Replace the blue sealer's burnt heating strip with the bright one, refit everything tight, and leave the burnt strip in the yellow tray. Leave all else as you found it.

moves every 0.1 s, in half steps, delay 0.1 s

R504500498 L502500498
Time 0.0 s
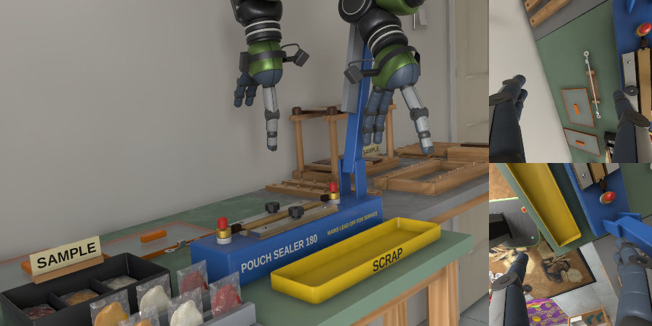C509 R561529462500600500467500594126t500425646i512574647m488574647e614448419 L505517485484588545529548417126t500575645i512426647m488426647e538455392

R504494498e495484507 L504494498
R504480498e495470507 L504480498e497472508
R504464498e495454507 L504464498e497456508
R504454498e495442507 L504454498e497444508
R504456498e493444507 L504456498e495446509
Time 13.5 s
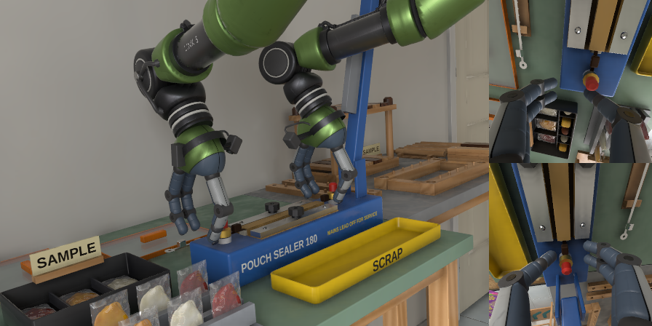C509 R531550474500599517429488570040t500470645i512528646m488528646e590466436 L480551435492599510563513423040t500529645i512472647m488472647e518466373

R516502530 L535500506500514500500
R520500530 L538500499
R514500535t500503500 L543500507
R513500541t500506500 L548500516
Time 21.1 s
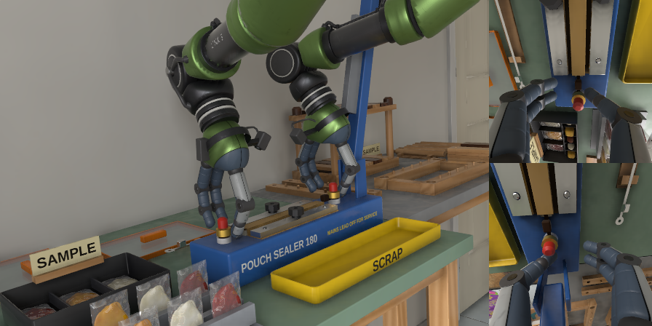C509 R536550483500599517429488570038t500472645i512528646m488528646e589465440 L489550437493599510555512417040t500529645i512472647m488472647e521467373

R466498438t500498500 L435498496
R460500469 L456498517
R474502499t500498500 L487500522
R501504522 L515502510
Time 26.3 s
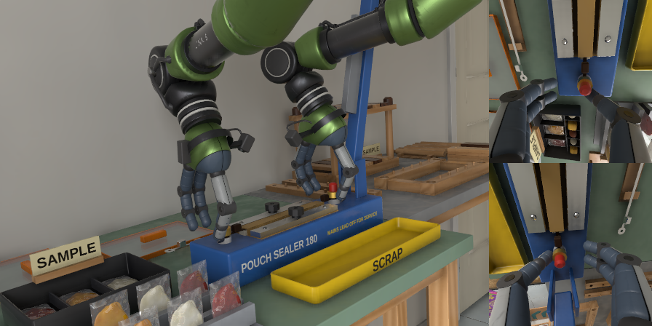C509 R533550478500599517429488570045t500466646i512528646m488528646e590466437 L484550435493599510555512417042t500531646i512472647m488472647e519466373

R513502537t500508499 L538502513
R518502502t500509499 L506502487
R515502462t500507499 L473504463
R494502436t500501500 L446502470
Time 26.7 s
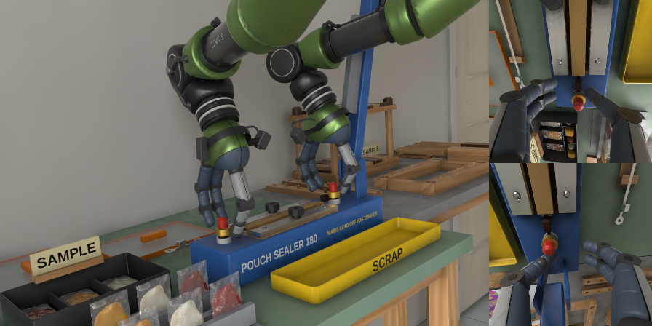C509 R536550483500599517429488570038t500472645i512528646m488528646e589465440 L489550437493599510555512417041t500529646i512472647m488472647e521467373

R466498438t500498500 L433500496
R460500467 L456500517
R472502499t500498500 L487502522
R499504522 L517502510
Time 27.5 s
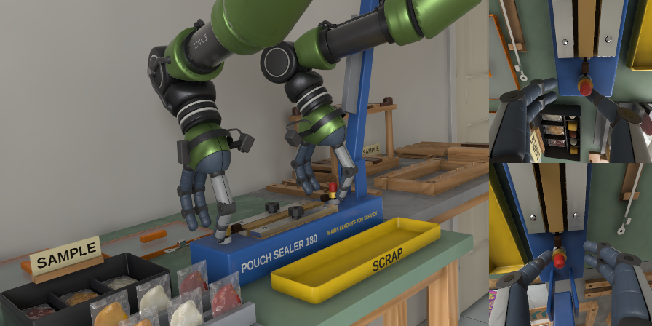C509 R533550478500599517429488570045t500465646i512528646m488528646e590466437 L484550435493599510555512417042t500531646i512472647m488472647e519466374

R515502538t500508499 L538500513
R519502504t500510499 L506502487t500496499
R515502462t500508499 L475502463
R494502436t500501500 L446502472t500499500
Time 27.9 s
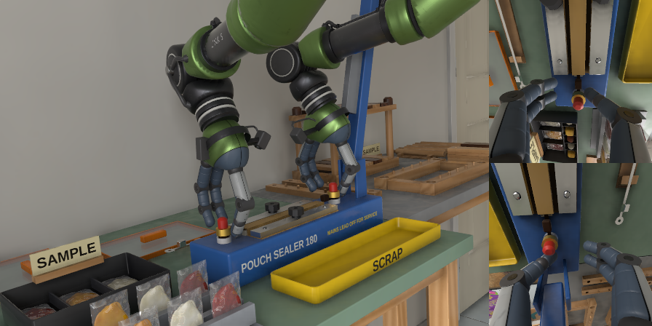C509 R536550483500599517429488570038t500473645i512528646m488528646e589465440 L489550437493599510555512417040t500529645i512472647m488472647e521467373

R466498438t500498500 L433500496
R460498467t500497500 L454500518
R472502499t500498500 L485502522
R501504522 L517502510
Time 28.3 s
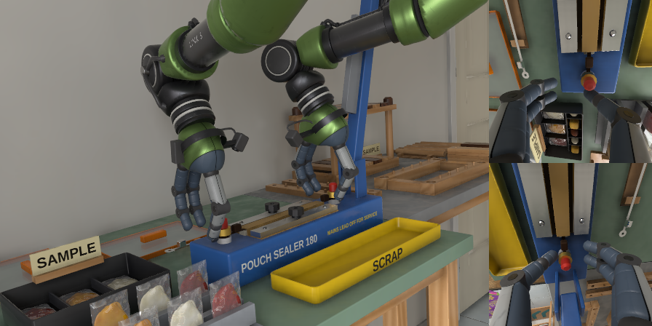C509 R532550475500598518429488569039t500472645i512528646m488528646e591466436 L480550436494599511555513417040t500529646i512472647m488472647e518466374

R522504532 L538502497
R522500536 L546500500t500501500
R515500542 L552500512
R514500545t500506499 L549500520
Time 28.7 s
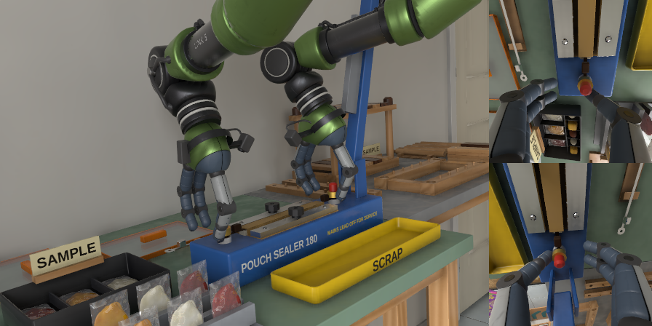C509 R533550478500599517429488570045t500465646i512528646m488528646e590466437 L484550435493599510555512417042t500531646i512472647m488472647e519466373

R515502537t500508499 L538500513
R519502504t500510499 L506502487t500496499
R515502462t500508499 L475502463
R494502438t500501500 L446502470t500499500
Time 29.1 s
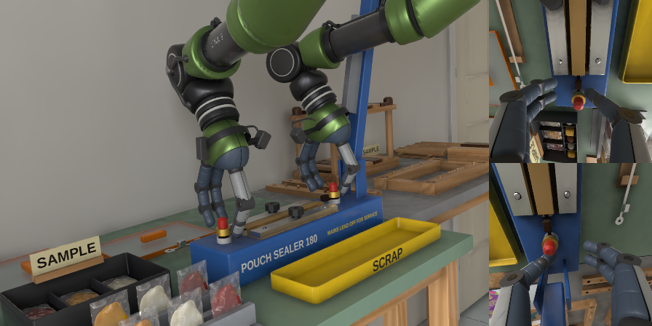C509 R536550483500599517429488570038t500473645i512528646m488528646e589465440 L489550437493599510555512417041t500530645i512472647m488472647e521467373

R466498438t500498500 L433500496
R460500467t500497500 L454500518
R472502499t500498500 L485502522
R501504522 L517502510
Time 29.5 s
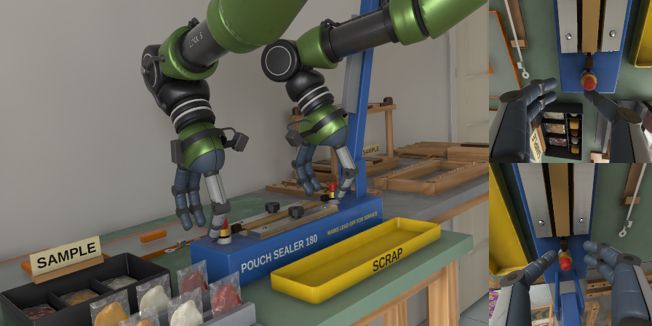C509 R532550475500598518429488569039t500472645i512528646m488528646e591466436 L480550436494599511555513417040t500529645i512472647m488472647e518466374

R522502530 L536502498
R522500536 L546500500
R515500542 L550500512
R514502545t500506500 L549500518
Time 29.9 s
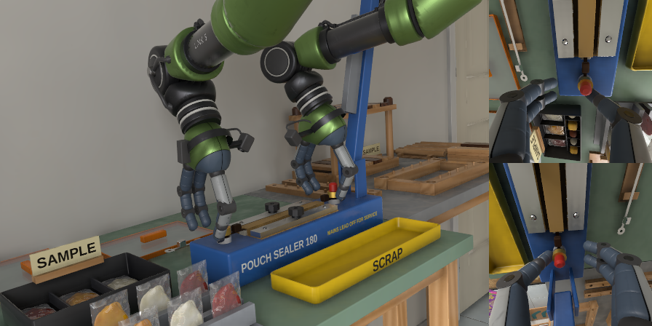C509 R533550478500599517429488570045t500466646i512528646m488528646e590466437 L484550435493599510555512417042t500531646i512472647m488472647e519466374

R515502537t500508499 L538500513
R519502504t500510499 L506502487t500496499
R515502462t500508499 L475502463
R494502438t500501500 L446502470t500499500
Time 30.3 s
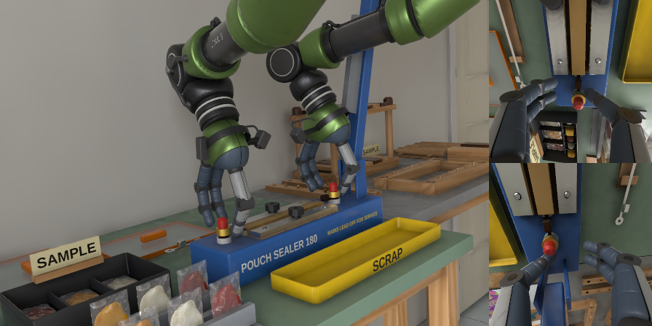C509 R536550483500599517429488570038t500473645i512528646m488528646e590465440 L489550437493599510555512417040t500529645i512472647m488472647e521467373

R466498438t500498500 L435500496
R460500471t500497500 L458500519
R472502503t500498500 L489502526
R497504525 L518502514
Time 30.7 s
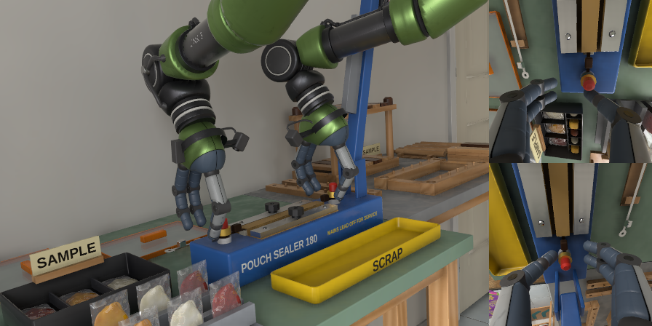C509 R532550475500598518429488569039t500472645i512528646m488528646e591466436 L481550436494599511555513417040t500529645i512472647m488472647e518466374

R518502530 L534502502
R518500532 L541500503
R515500538t500504500 L546500513t500501500
R515502542t500507499 L549500518
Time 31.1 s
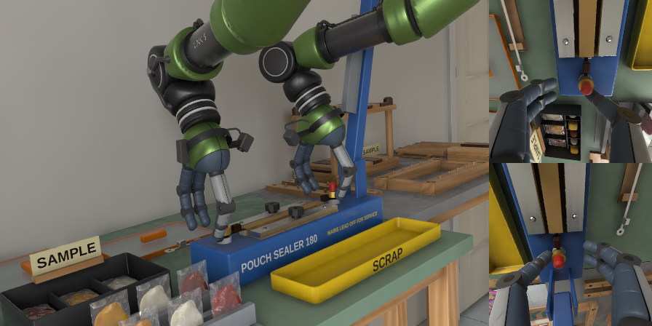C509 R532550478501599517429489570046t500465646i512528646m488528646e589465437 L484550435493599510555512417042t500531646i512472647m488472647e519466374

R519502540t500509499 L540502513t500496499
R521502507t500511499 L510502487
R518502466t500510499 L477504462
R494502438t500502500 L446502470t500499500
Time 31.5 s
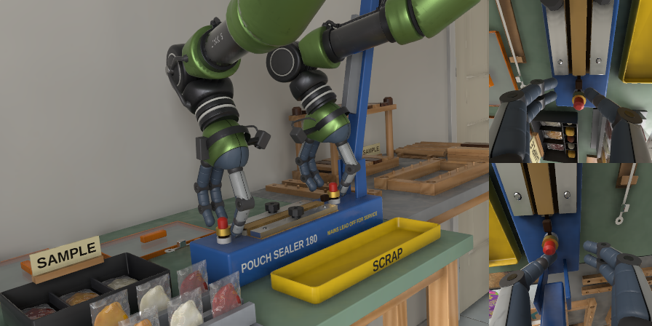C509 R536550483500599517429488570038t500472645i512528646m488528646e589465440 L489550437493599510555512417040t500529645i512472647m488472647e521467374

R466500436t500498500 L433500494
R460500456t500496500 L445498511
R469502478 L465500514
hold
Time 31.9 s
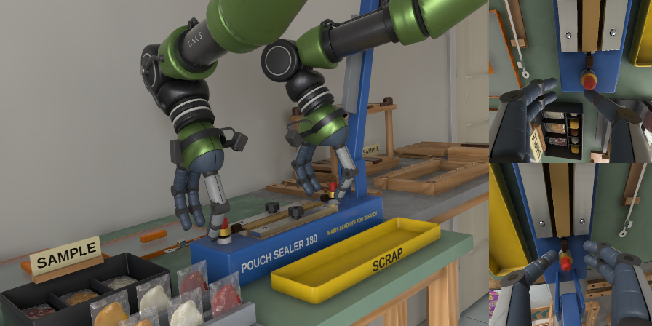C509 R532550474500598518429488569039t500471645i512528646m488528646e591466436 L480550435494599511555513417040t500529645i512472647m488472647e518466374

hold
hold
R504500498
hold
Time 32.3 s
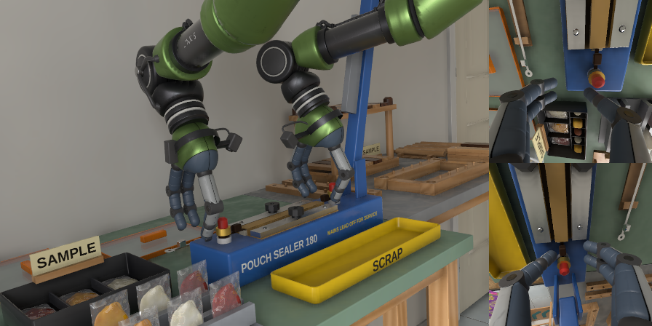C509 R531550474500599517429488570040t500470645i512528646m488528646e589466436 L479550436493599510555512417040t500529645i512472647m488472647e517465376

hold
R502502514 L513502506
R503502526 L524502511
R512502531 L535502506
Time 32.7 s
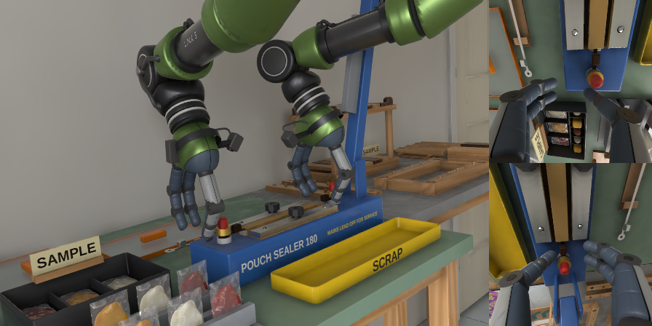C509 R531550475500599517429488570040t500470645i512528646m488528646e589466436 L479550436493599510555512417040t500529645i512472647m488472647e517465376

R520500530 L540502497
R518500532t500502500 L542502501
R513500539 L548502510t500502501
R516502544t500507500 L551500518
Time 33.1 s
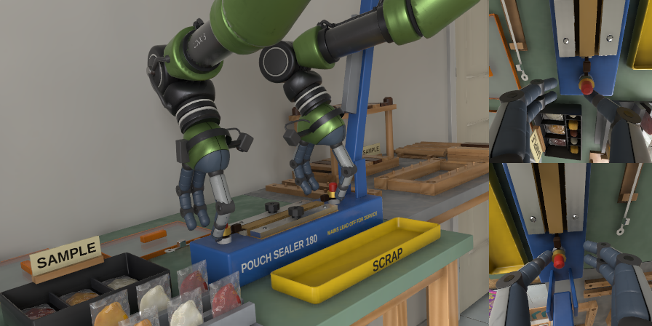C509 R532550478501599517429489570046t500465646i512528646m488528646e589465437 L483550435493599510555512417041t500530646i512472647m488472647e519466374

R519502540t500509499 L544500513t500498500
R521502507t500511499 L510502487t500496499
R518502464t500509498 L475504463t500497499
R492502436t500501500 L444502471
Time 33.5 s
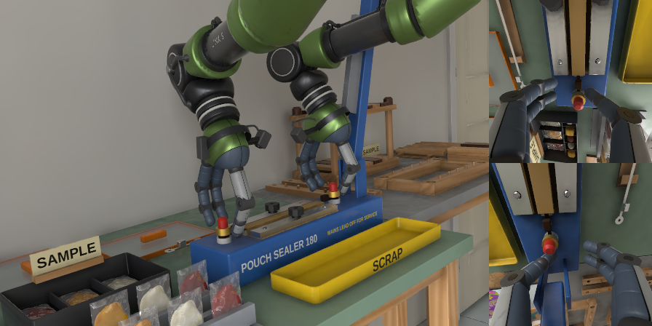C509 R536550483500599517429488570038t500473645i512528646m488528646e590465440 L489550437493599510555512417041t500530646i512472647m488472647e521467373

R464498438t500498500 L433500496
R460498469t500496500 L458500517
R472500503t500498500 L491502525
R499504524 L520502514
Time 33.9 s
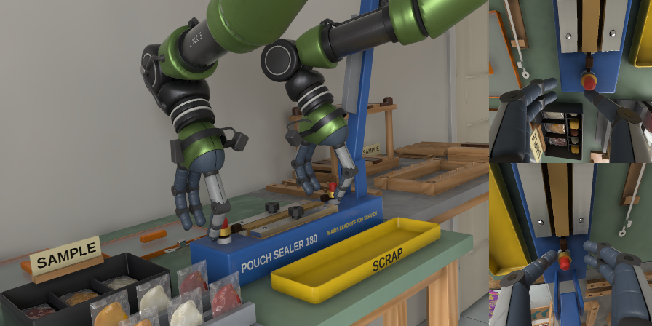C509 R532549475500598518429488569039t500471645i512528646m488528646e591466436 L480550436494599511555513417040t500529645i512472647m488472647e518466374

R518504530 L534500502
R518502532 L541500503
R513500539t500505500 L546500513
R515500542t500507499 L551500518
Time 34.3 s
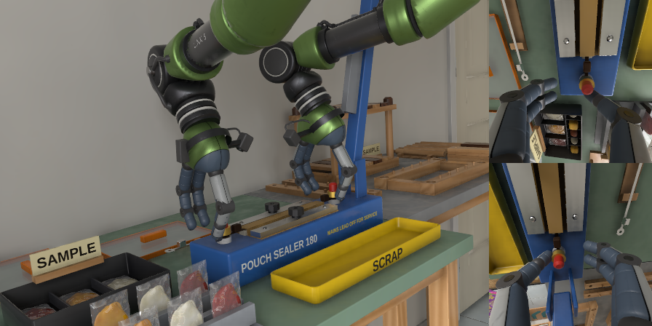C509 R532550478500599517429489570046t500464646i512528646m488528646e589465437 L483550435493599510555512417041t500530646i512472647m488472647e519466374

R519502540t500510499 L544500513
R523502507t500512498 L510502487
R518502466t500511498 L477504462t500497500
R494502438t500502500 L446502470t500499500
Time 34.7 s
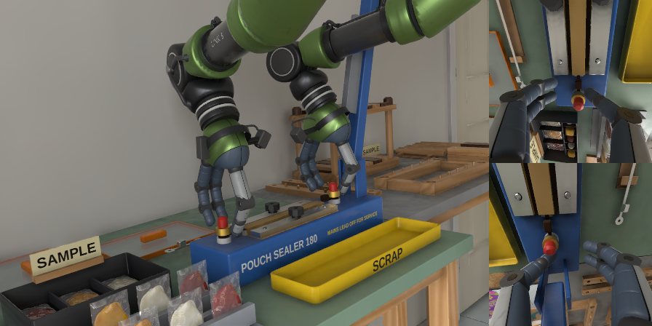C509 R536550483500599517429488570038t500473645i512528646m488528646e589465440 L489550437493599510555512417040t500529645i512472647m488472647e521467373

R466498440t500498500 L433500496
R460498471t500496501 L456500517
R472502503 L489500526
R499504524 L520502514
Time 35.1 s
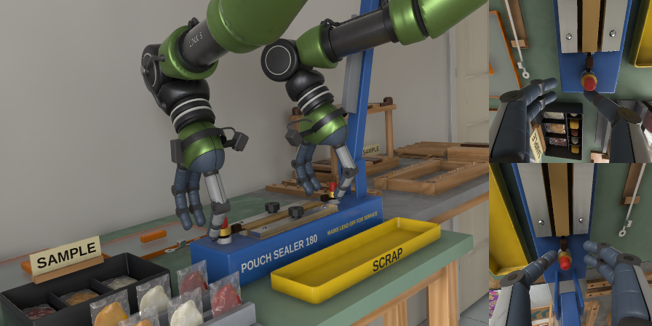C509 R532549475500598518429488569039t500472645i512528646m488528646e591466436 L480550436494599511555513417040t500529645i512472647m488472647e518466374

R518504530 L534502502
R518500532 L541500503
R515502538 L548500512t500501500
R516502544t500507499 L551500518
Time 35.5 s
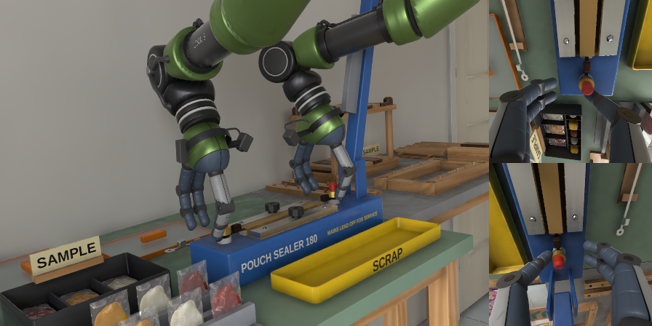C509 R532550478500599517429489570046t500465646i512528646m488528646e589465437 L483550435493599510555512417041t500529646i512472647m488472647e519466374

R517502544t500509499 L551500518
R514502535t500511498 L533502510t500495500
Rt500510498 Lt500496500
Rt500501500 Lt500499500
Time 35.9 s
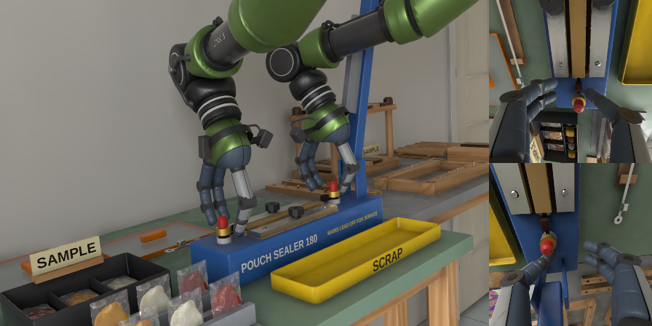C509 R535550485500599517429488570038t500473645i512528646m488528646e589465440 L490550439493599510555512417041t500530646i512472647m488472647e521467374

Rt500498500
Rt500496501
hold
hold
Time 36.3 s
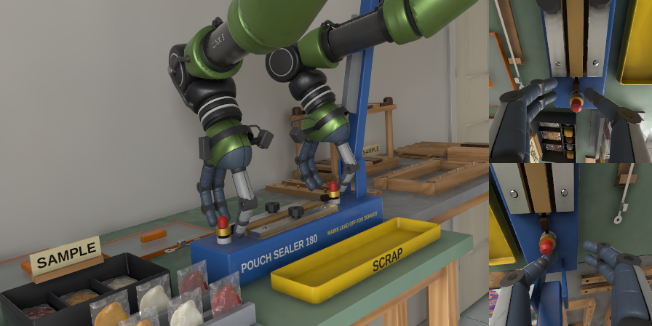C509 R535550484500599517429488570039t500472645i512528646m488528646e589465440 L490550438493599511555512417040t500529646i512472647m488472647e522467373

hold
R500502502 L500502502
R500502502 L500502502
hold
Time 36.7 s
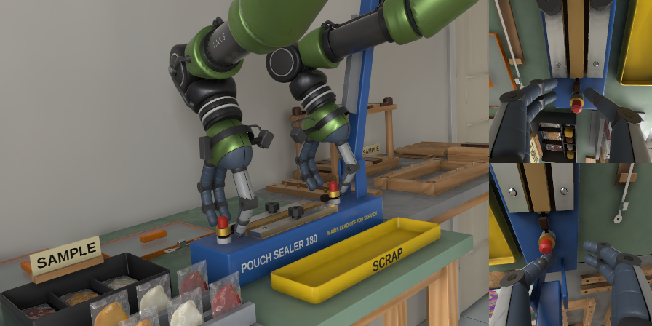C509 R535550485500599517429488570040t500471645i512528646m488528646e589465440 L491550438493599510555512417040t500529646i512472647m488472647e522467373

hold
hold
R518496482496524502500t500505500i500495500m500496500 L501496492498464498500t500495500i500505500m500506500
R530492464492548503500 L498492484498426498500
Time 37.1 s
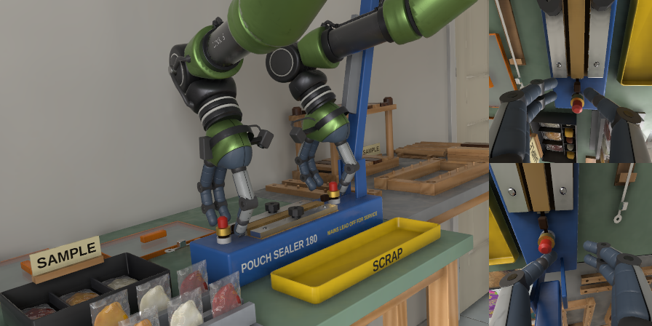C509 R535550485500599517429488570040t500471645i512528646m488528646e589465440 L491550438493599510555512418040t500529646i512472647m488472647e522467373

R527488444489570505500t500505500m500496500 L499488476496394497500t500495500i500505500m500506500
R513486440489576507500t500505500i500495500m500496500 L501486474497384494500t500495500i500505500m500505500
R494486450489568507500m500496500 L497486476497394494500t500490497i500507498m500508498
R484488470491556507500t500505499 L494488483497414494500t500498500i500503500m500502500
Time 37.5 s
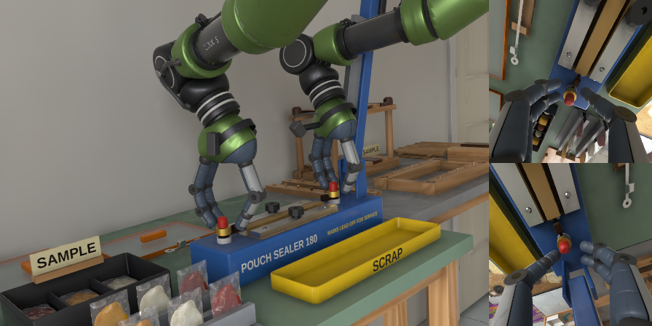C509 R539548478502599512457490590028t500477645i512522646m488523646e595467437 L490548435491599505589510456027t500523646i512478647m488479647e522468369

R484492486495536505500t500515495i500489497m500489497 L495492489498444496500
Rt500503499i500498500m500498500 L495498495i500499501
Rt500497501i500501501m500500501
Rm500504502
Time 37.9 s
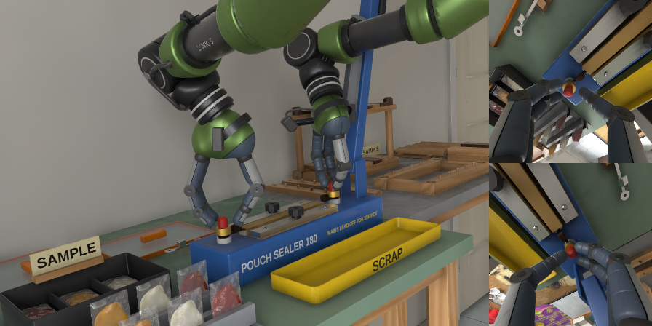C509 R536546475502600509476492597013t500486643i512516645m488517645e597468436 L489546433492600501599508485024t500521645i512480647m488481647e522469366

hold
hold
Ri500501500
hold
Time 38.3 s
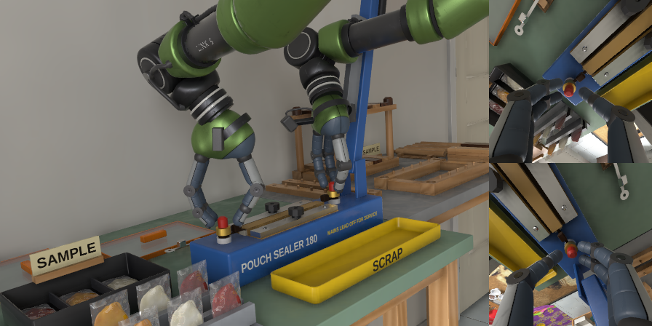C509 R536546475502600508477492597023t500480645i512519647m488520647e597468436 L489546433492600501599508485024t500521646i512480647m488481647e522469366

R500502498 L502502498
R500502496 L501500496
L501500496
hold
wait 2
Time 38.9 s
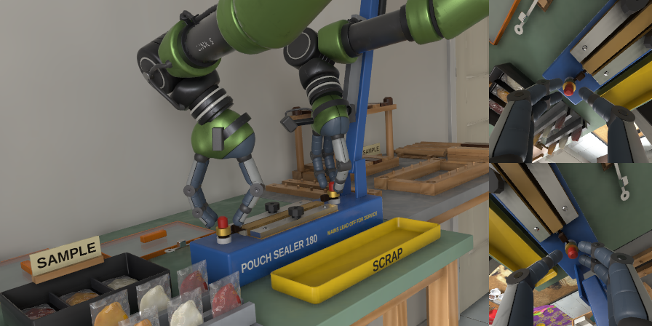C509 R536546475502600508476492597023t500480645i512520647m488520647e597468436 L489546433492600501599508485024t500521646i512480647m488481647e523469365

Rt500504500i500495500m500495500 Lt500496500i500504500m500505500
Ri500494500 Lt500495500i500505500
Rt500504500m500494500 Lt500495500i500505500m500506500
Rt500504501i500494500m500494500 Lt500495500i500505500m500506500
Rt500504501i500494500m500494500 Lt500495500i500505500m500506500
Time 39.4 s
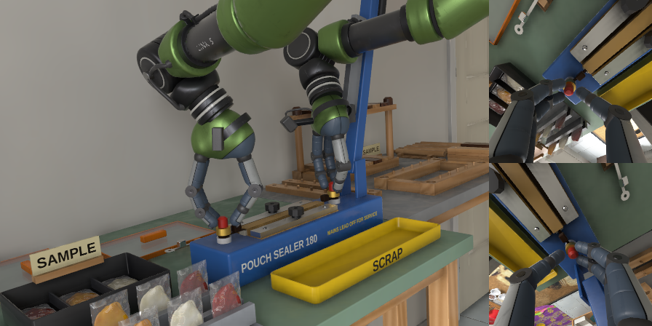C509 R536546475502600508476492597014t500483645i512515647m488515647e597468436 L489546433492600501599508485015t500517646i512485647m488485647e523469365

Rt500505500i500494500m500494500 Lt500495500i500505500m500506500
Rt500506500i500494500m500499500 Lt500495500i500505500m500506500
Rt500506499i500499499m500500499 Lt500499499i500501499m500502499
Rt500503498i500497498m500496498 Lt500496498i500503498m500503498
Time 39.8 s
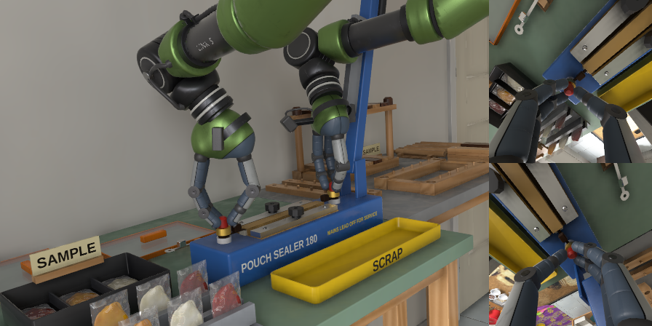C509 R536546475502600509476492597006t500488646i512510648m488512648e597468436 L489546433492600501599508485006t500513646i512488647m488490648e523469365

Rt500504497i500495497m500493497 Lt500495497i500504498m500504497
Rt500503498m500493498
R500500500t500503499i500495499m500495499
R502496500i500496499 L500498500t500496499m500504499
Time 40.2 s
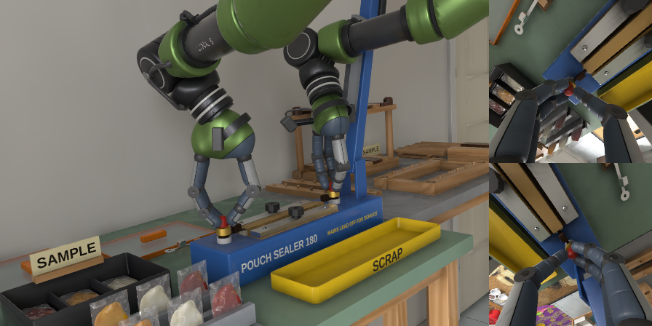C509 R536546475502600509476492597005t500488645i512510647m488511647e597468436 L489546433492600501599508485005t500512645i512489646m488491646e523469365

R502492498 L500494498
R502490498 L500490498
R500486498t500504498 L502486498
R500484498 L502484498
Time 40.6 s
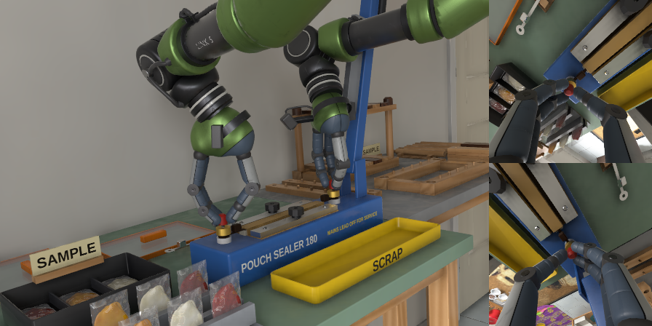C509 R536545475502600509476492597005t500488646i512510647m488511647e598468435 L489545433492600501599508485005t500512645i512489646m488491647e523469365

hold
L502492500
L502498500
R502500500
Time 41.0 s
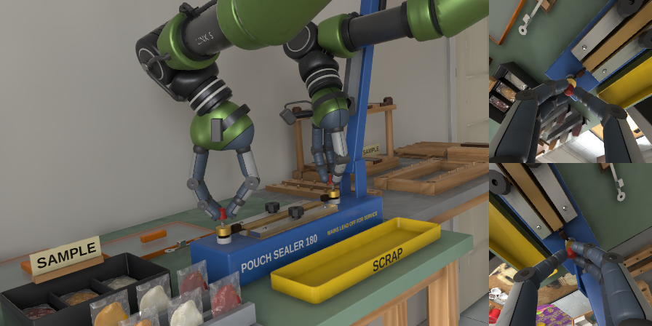C509 R536543474502600508476492597005t500488645i512510647m488510647e598468435 L489543433492600501599508485005t500512645i512489646m488491647e523469365

Ri500496498
Rm500495498
R500498498500502500500t500505498 L500498498
R494484499502510504500 L496486500502492500500
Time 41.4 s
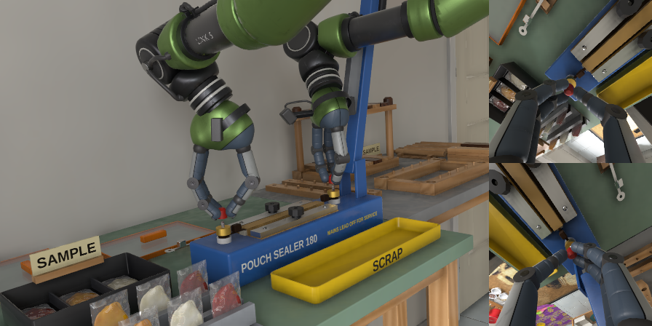C509 R536543475502600508476492597005t500488645i512509647m488510647e598468435 L489543433492600501599508485005t500512645i512489646m488491647e523469365

R482472500505520505500 L490474503502482500500
R460472503502542502500t500505499 L479476511500462500500
R440482507498564498500 L468488516500442500500
R427494511496584497500 L456502521500424500500
